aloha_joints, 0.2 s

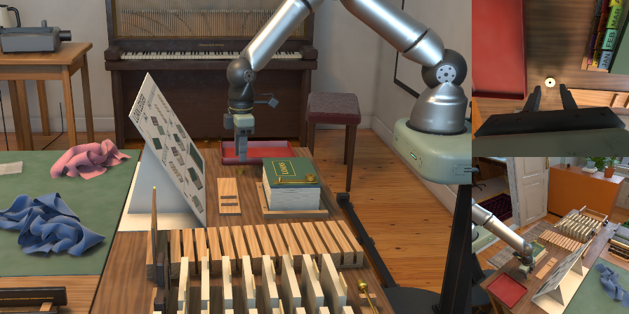R joints 17 48 32 94 -32 47 19, 597 47 58, 0 0 -100, -17 99 0, 37. Torso joints 525. Base. Camera 689 1434 575, -5 -93 -35, -100 6 1
[0.301, 0.842, 0.552, 1.648, -0.566, 0.814, 0.331, 0.34, 0.525, 0.000, 0.000, 0.000]

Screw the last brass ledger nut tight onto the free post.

[0.300, 0.845, 0.548, 1.650, -0.570, 0.809, 0.331, 0.34, 0.525, 0.000, 0.000, 0.000]
